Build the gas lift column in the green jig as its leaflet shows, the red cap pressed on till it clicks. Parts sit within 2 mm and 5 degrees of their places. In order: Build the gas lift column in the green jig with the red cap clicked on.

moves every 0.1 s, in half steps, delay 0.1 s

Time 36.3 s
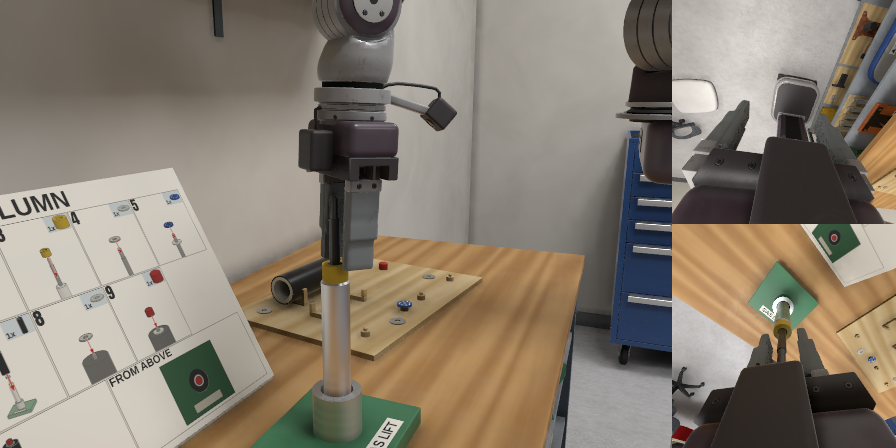C513 R501538384494600497458500591038e548432403 L644534315500600500410500544094e665419348

R567476561500510500500
R565498584500516500500
R562514596500522498500
R559520598502524498500
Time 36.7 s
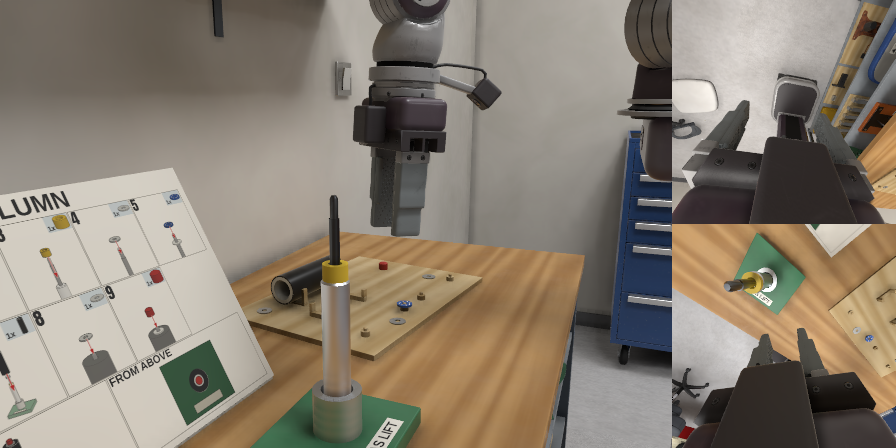C513 R515535398493600497465500594038e556422410 L644535316500600500410500544094e665419348

R555522601502528498500
R553522603502532500500
R551524601502536500500
R547524600502538500500
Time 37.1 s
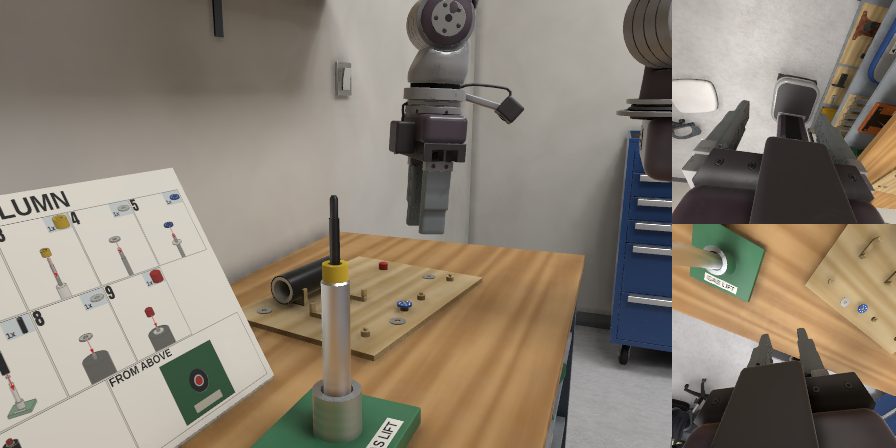C513 R526541419493600498486501599038e558420421 L644534315500600500410500544094e665419348

R543526600502540500500
R538526597502540500500
R534526593502540498500
R530526593500540500500
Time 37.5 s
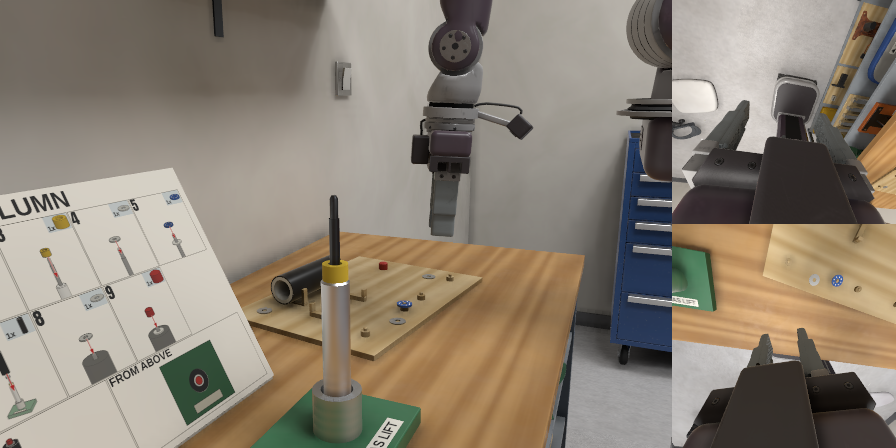C513 R534546439493600500515501599038e557422434 L644534316500600500410500544094e665419348

R528528596500540500500
R526530596502538500500
R525534600502538500500
R523538602502540502500
